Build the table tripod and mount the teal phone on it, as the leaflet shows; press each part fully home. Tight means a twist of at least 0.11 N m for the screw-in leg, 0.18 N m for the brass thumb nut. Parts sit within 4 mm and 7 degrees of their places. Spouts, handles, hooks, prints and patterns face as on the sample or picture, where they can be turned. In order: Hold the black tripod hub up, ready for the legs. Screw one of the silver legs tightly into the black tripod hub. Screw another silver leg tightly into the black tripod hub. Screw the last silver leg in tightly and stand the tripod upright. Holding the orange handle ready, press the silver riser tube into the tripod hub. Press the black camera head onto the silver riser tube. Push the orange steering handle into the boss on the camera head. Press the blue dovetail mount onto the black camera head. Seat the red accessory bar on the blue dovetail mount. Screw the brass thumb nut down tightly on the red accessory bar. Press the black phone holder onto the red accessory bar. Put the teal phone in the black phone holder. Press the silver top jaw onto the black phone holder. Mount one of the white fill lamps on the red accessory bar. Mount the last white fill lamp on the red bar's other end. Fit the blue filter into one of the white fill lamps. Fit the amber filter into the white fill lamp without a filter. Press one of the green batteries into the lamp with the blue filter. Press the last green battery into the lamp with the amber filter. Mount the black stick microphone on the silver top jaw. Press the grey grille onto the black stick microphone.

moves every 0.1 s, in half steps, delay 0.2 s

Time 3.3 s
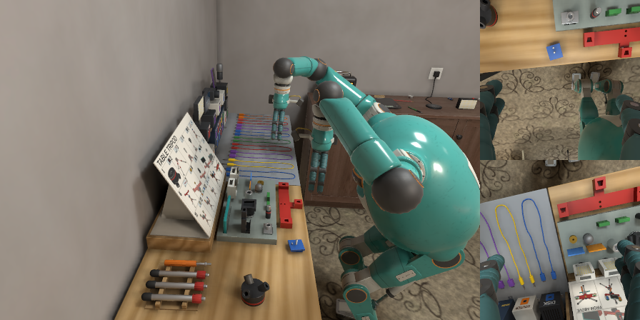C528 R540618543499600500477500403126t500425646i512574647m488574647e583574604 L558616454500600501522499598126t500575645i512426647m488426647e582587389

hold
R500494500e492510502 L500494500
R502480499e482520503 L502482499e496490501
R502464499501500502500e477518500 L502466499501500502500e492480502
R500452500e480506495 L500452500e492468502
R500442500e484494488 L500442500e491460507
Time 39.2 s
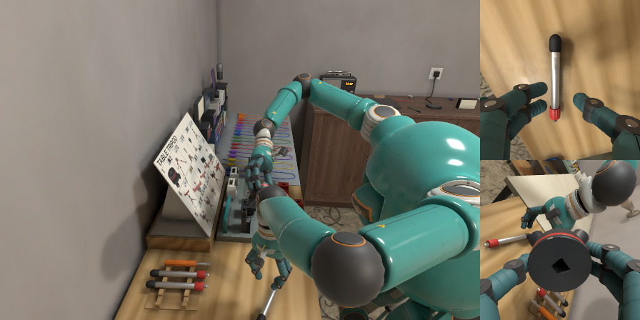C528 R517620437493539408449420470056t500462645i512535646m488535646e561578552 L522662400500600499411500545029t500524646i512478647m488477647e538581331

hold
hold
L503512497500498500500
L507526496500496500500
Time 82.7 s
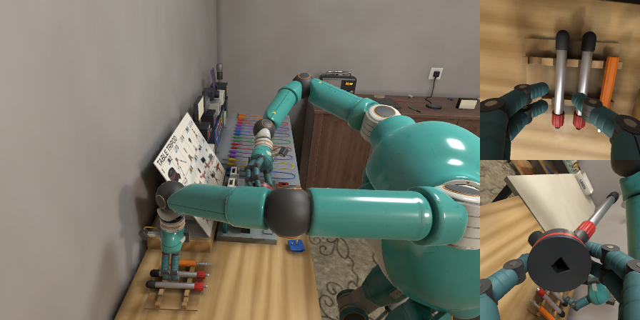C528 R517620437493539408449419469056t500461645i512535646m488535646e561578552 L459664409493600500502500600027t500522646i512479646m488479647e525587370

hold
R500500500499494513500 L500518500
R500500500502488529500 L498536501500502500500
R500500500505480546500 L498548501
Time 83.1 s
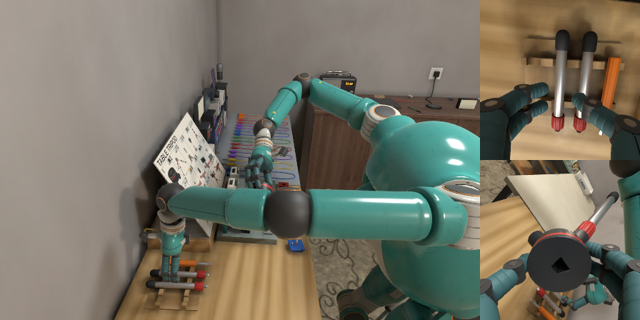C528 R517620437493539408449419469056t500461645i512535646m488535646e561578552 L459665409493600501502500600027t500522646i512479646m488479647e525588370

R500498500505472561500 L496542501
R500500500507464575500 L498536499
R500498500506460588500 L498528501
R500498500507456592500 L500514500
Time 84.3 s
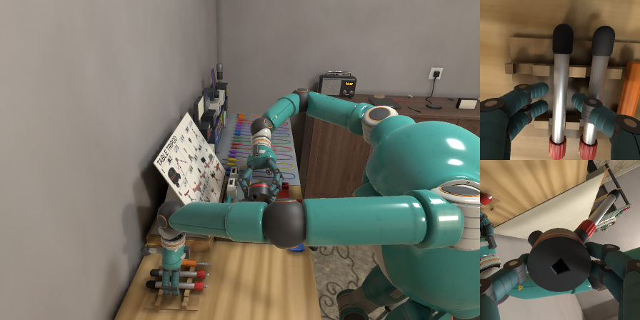C528 R516621437496542410594471482056t500461645i512535646m488535646e561593553 L459678409493600501503500600027t500522645i512479646m488479647e525596373

R500498500501488525500
R500498500499494513500
hold
hold
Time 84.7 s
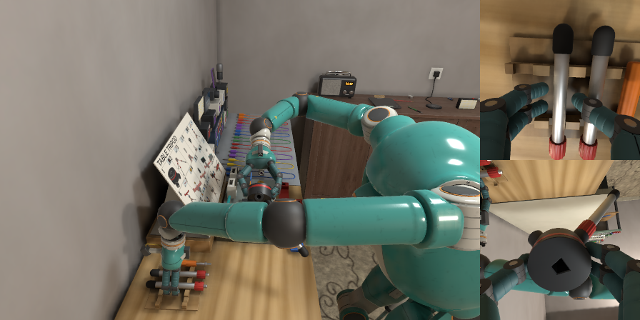C528 R516621437496543410600498495056t500461645i512535646m488535646e560596553 L459678409493600501503500600027t500522645i512479646m488479647e525596373

hold
Lt500495500i500505500m500505500
hold
Lt500495500m500505500
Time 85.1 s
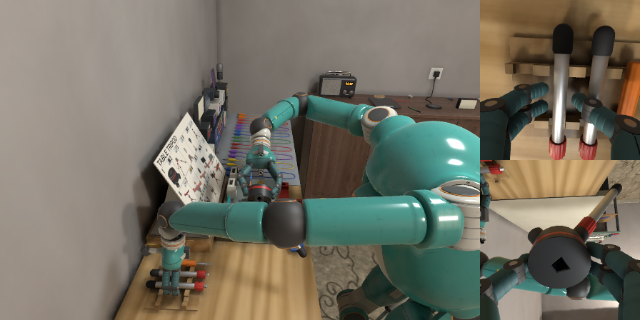C528 R516621437496543410600500496056t500461645i512535646m488534646e560596553 L459678409493600501503500600027t500522645i512479646m488479647e525596373

Lt500495500i500505500m500505500
Lt500495500i500505500m500505500
Lt500495500i500505500m500505500
Lt500499500i500501500m500501500
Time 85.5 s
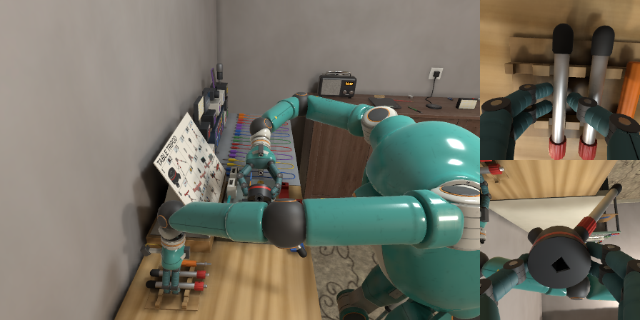C528 R516621437496543410600500496056t500461645i512535646m488534646e560596553 L459678409493600501503500600015t500516646i512485647m488484647e525596373

Lt500486494i500510496m500510496
Lt500474485i500520490m500520490
Lt500466477i500527485m500527485
L500490500t500467479
L500472500i500527486m500527486
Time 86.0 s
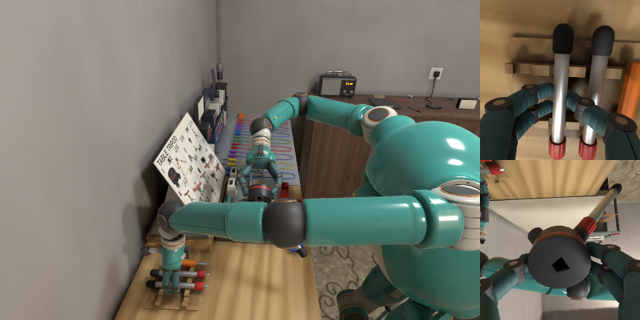C528 R516621437496543410600500496056t500461645i512535646m488534646e560596553 L459678409493600501503500600010t500514645i512486646m488486647e525596373

L504448499498498501500
L513426494498496499500
L526416489497488497500
L537422483496476495500e508428469
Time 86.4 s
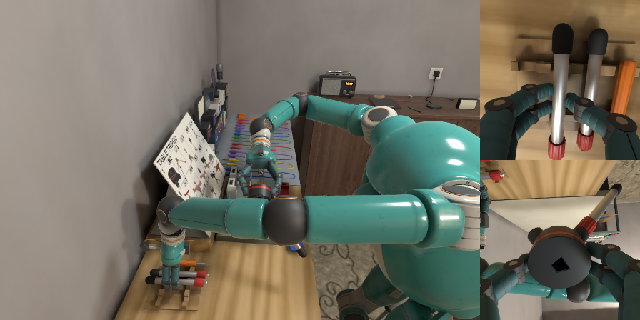C528 R516621437496543410600500496056t500461645i512535646m488534646e560596553 L459672409493600500503500600009t500512644i512486646m488486646e525592372

L543432482493466491500e510434478
L543438484489460491500e509452487
L540444487487458491500e510460493
L539446485487456491500
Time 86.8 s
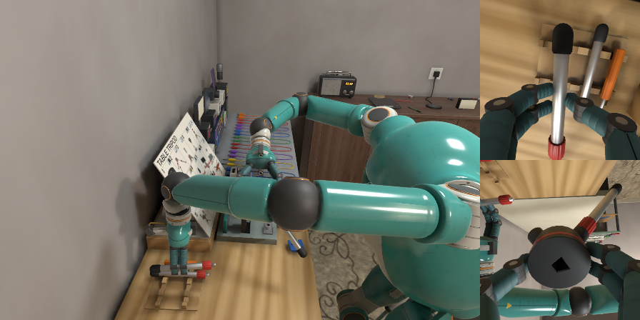C528 R516621437496543410600500496056t500461645i512535646m488534646e560596553 L466656406497600496487503599009t500512644i512486646m488486646e526578365

L541448484487456491500
L541448484486456494500
L541448484484456494500
L542448486482456497500
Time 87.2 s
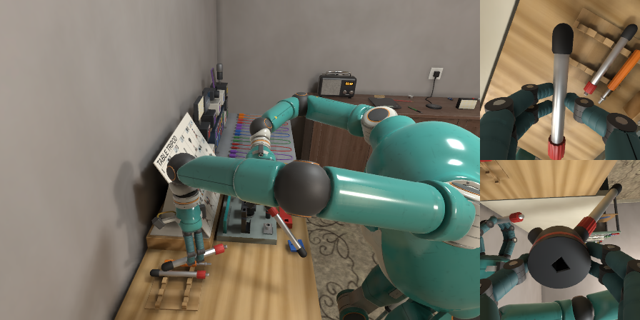C528 R516621437496543410600500496056t500461645i512535646m488534646e560596553 L475644402506599487457514589009t500512644i512486646m488486646e528569364

L542448486482458497500
L541448484481458497500
L544448486481456497500
L544450486479458500500e514462506
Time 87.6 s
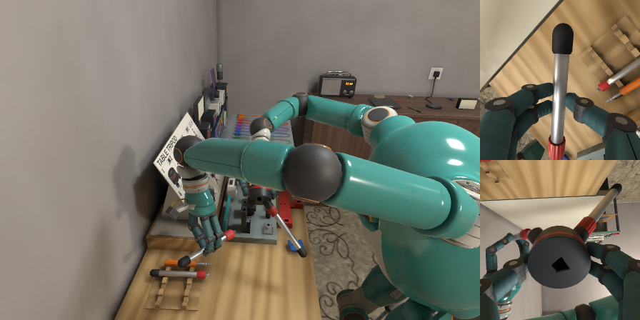C528 R516621437496543410600500496056t500461645i512535646m488534646e560596553 L484633398514597478432525569009t500512644i512486646m488486646e531561363

L542450486479460500500e518462505
L544450487478460502500
L544452487478460502500
L545446489476460503500
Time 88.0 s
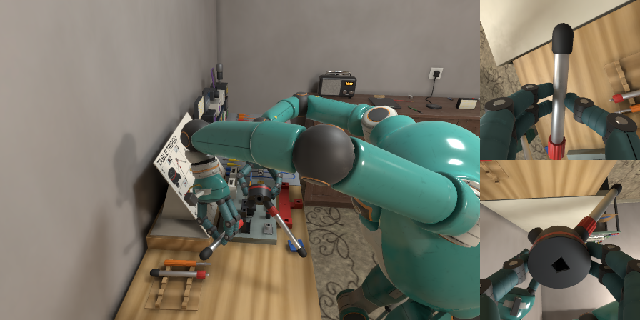C528 R516621437496543410600500496056t500461645i512535646m488534646e560596553 L493622395522593470415534540009t500512644i512486646m488486646e535553363

L549446488478462502500
L554444491480470504500
L550450500484478502500
R502498499 L543466519492488500500
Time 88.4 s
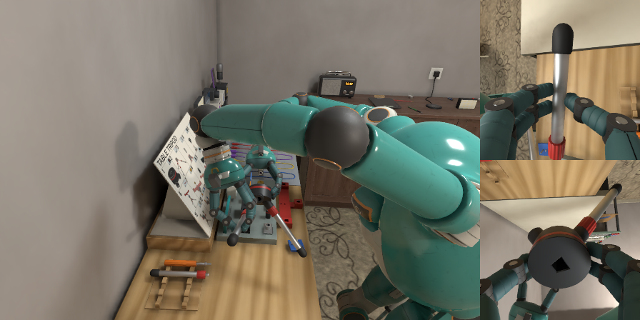C528 R516621437496543410600500496056t500461645i512535646m488534646e560596553 L503611392530588463407536507009t500512644i512486646m488486646e539546363

L527486530498494499500t500469481i500528485m500528485
L513500532
L504506522
L501504510
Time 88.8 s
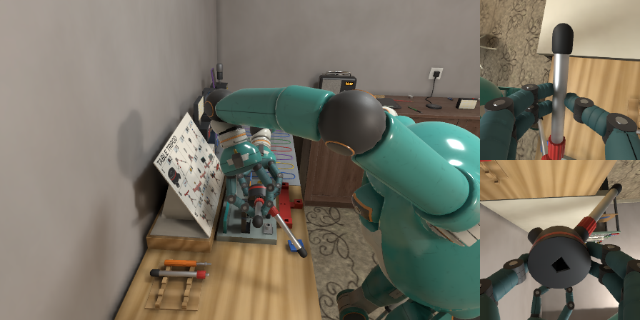C528 R516621437496543410600500496056t500461645i512535646m488534646e560596553 L513603395533585460406534495009t500512644i512486646m488487646e543541363

hold
hold
L497510513501502502500
L494518524
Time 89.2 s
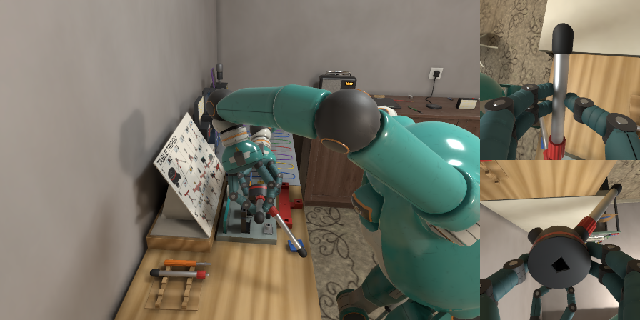C528 R516621437496543410600500496056t500461645i512535646m488534646e560596553 L513604398534585460406535494009t500512644i512487646m488487646e542541366

L495518526e494504524
L496512524502500501500
L499508519
L502506516
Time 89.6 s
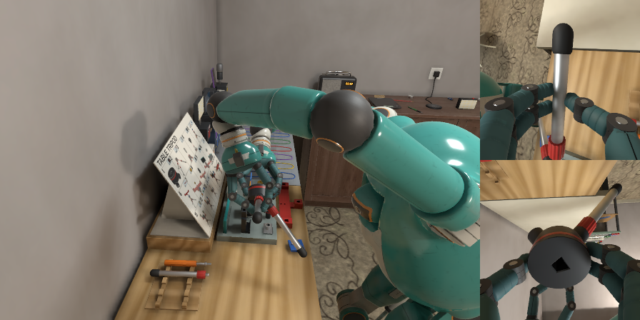C528 R516621437496543410600500496056t500461645i512535646m488534646e560596553 L512607401533585460406534495009t500512644i512487646m488487646e541542369

L502506514
L502504514
L500502508500504508500
L503500503501508518500
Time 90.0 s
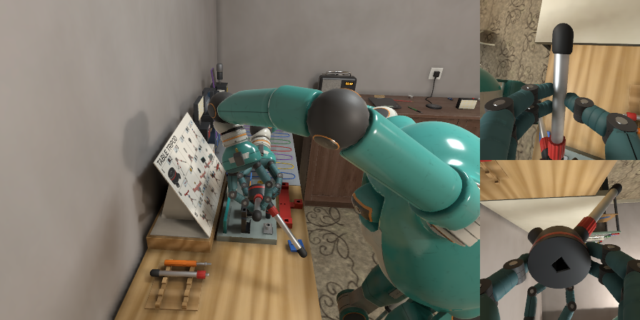C528 R516621437496543410600500496056t500461645i512535646m488534646e560596553 L512608405533586461406534495009t500512644i512487646m488487646e540543372

L506498500502510529500
L506496500503512539500
L506498500502516545500e531468464
L506500500503518547500e520484455
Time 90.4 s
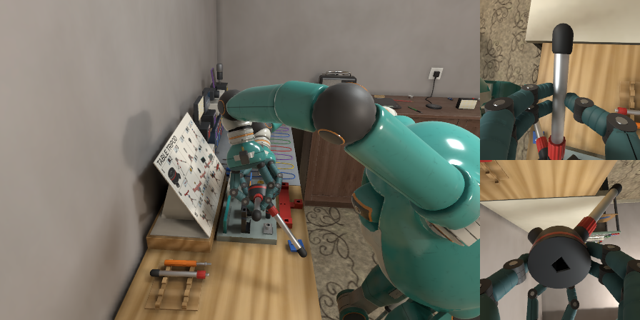C528 R516621438496543410600500496056t500461645i512535646m488534646e561596553 L513609406520589460402522500009t500512644i512487646m488487646e543539370

L506500500505516546500e511498451
L506500500505516546500e506506455
L508502500502516545500e502512462
L506500500502516543500e503508472
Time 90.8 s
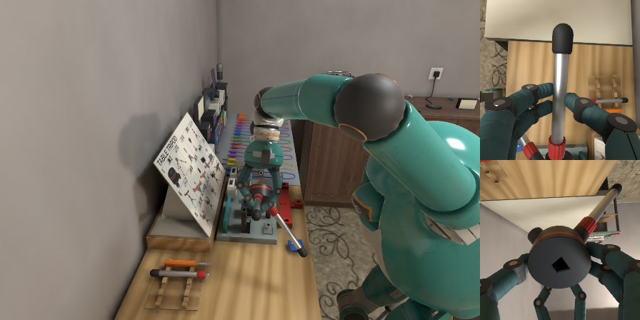C528 R516621438496543410600500496056t500461645i512535646m488534646e561596553 L513609406484591462401488512009t500512644i512487646m488487646e548535361

L504500501502514537500
L504500501502510531500e503500489
L504502501502508522500
L502502499502506514500e493512491
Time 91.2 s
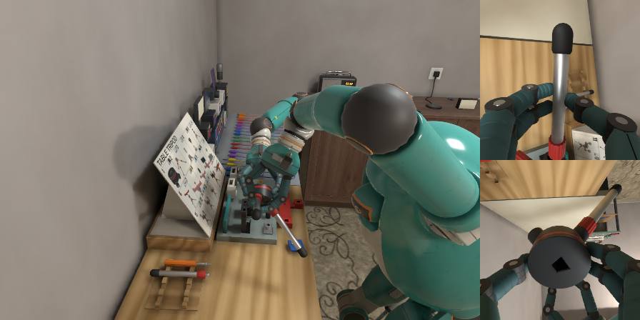C528 R516621438496543410600500496056t500461645i512535646m488534646e561596553 L514608406453582468412458522009t500512644i512487646m488487646e549536354

L501498496500502508500
L499498490
hold
hold
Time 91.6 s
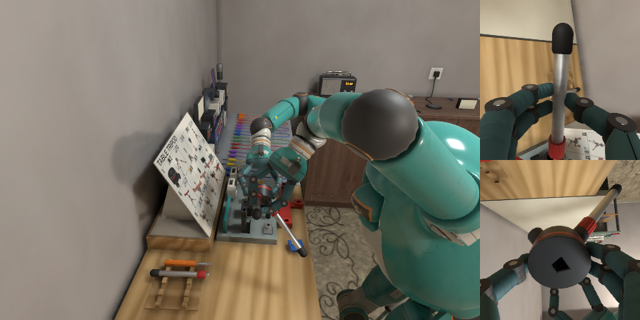C528 R516621438496543410600500496056t500461645i512535646m488534646e561596553 L514608406441576472419447525009t500512644i512487646m488487646e548538353

hold
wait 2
L501498498
L501498496
hold
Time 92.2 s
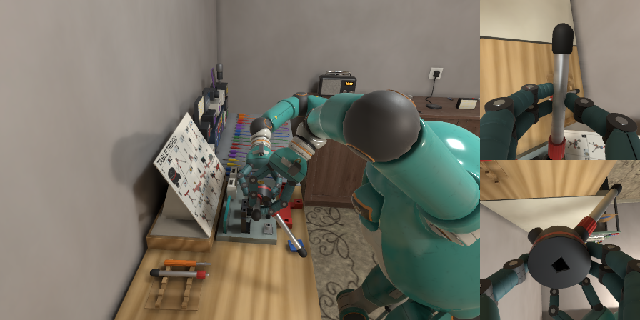C528 R516621437496543410600500496056t500461645i512535646m488534646e560596553 L514608405441576471419447525009t500512644i512487646m488487646e548538352

Lt500470482
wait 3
L499498498
L499498496
hold
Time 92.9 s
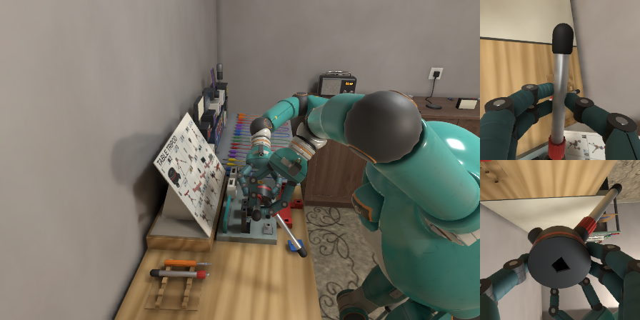C528 R516621437496543410600500496056t500461645i512535646m488534646e560596553 L514608405442576471419447525009t500513644i512487646m488487646e549538351

L501500498
hold
hold
hold
L499498498
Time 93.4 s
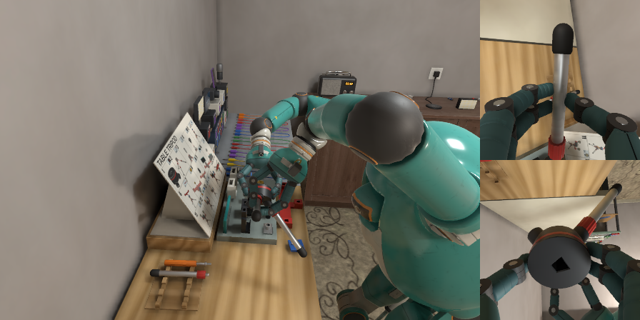C528 R516621437496543410600500496056t500461645i512535646m488534646e560596553 L514608404442576471419447525009t500513644i512487646m488487646e549538350

L499498496
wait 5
L501498498
L500498494
L499496490
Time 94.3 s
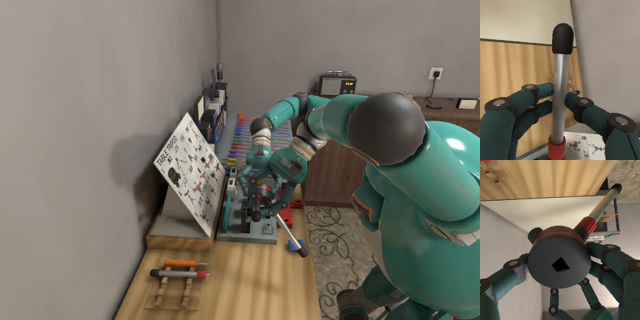C528 R516621437496543410600500496056t500461645i512535646m488534646e560596553 L514608403442576471419447525009t500513644i512487646m488487646e549538350

L499496488
L501496489
L501496489
L500496492498498494500
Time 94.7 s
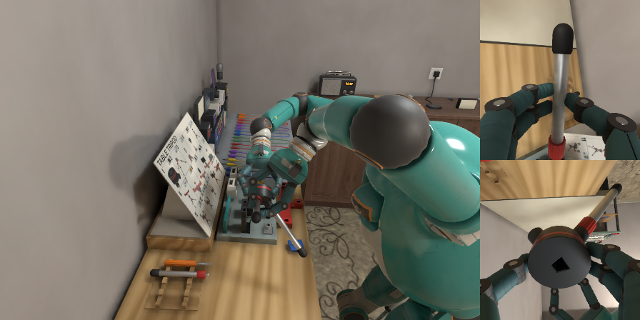C528 R516621437496543410600500496056t500461645i512535646m488534646e560596553 L514607402442576471419447525009t500513644i512487646m488487646e550538348

L498496494498496484500
L495496497498490471500
L493496496496484457500t500470483i500529484m500529484
L493498498496482449500
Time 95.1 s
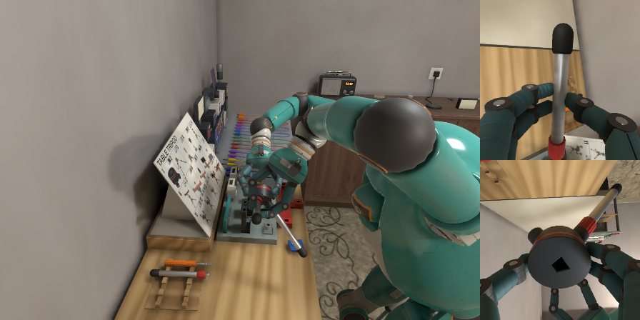C528 R516621437496543410600500496056t500461645i512535646m488534646e560596553 L514606400446578470416451524009t500513644i512487646m488487646e550538346

L493498498497480445500
L493498496497480445500
L491498496497480445500e469522538
L493500496496482449500e475516543
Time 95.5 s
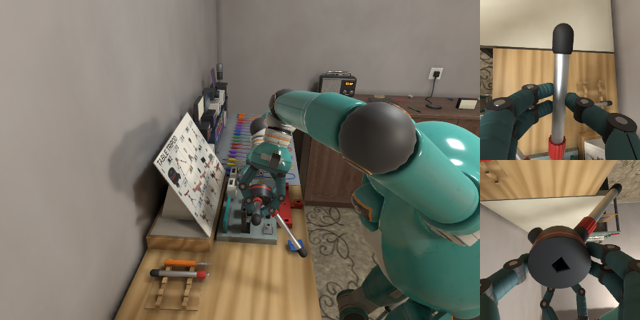C528 R516621437496543410600500496056t500461645i512535646m488534646e560596553 L513606399481591462402484513009t500513645i512487646m488487646e546541350

L493500496496486457500e483506544
L495500497499488467500e489502536
L498498499500490477500e494500529
L499500498498496486500
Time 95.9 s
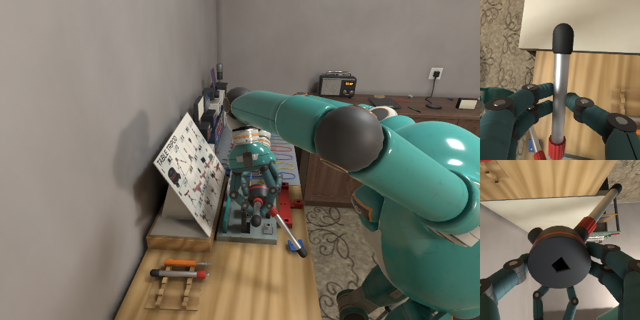C528 R516621437496543410600499496056t500461645i512535646m488534646e560596553 L512606398520589460402522500009t500513645i512487646m488487646e541545359

hold
hold
hold
hold
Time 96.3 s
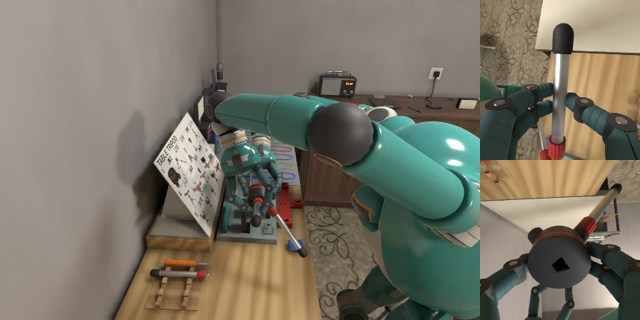C528 R516621437496543410600500496056t500461645i512535646m488534646e560596553 L512606398532586460406534496009t500513645i512487646m488487646e539545363

L501508512502498499500
L504516522506496498500
L505516526506496498500
L503512524506498500500
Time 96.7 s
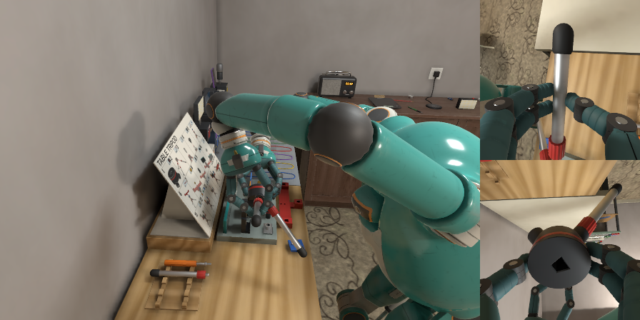C528 R516621437496543410600500496056t500461645i512535646m488534646e560596553 L512606399532586461406534496009t500513645i512487646m488487646e539546363

L502508520
L502506516
L502504514
L500504515
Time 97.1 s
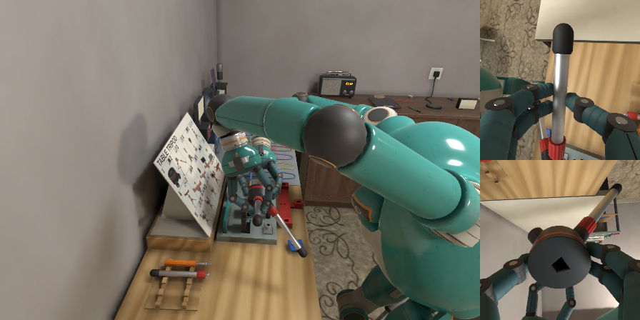C528 R516621437496543410600500496056t500461645i512535646m488534646e560596553 L513609404534587465406534495009t500513645i512487646m488487646e538547365

L500502508500502508500
L503500503501504518500
L507496502502508531500
L507498502503512539500e533458476
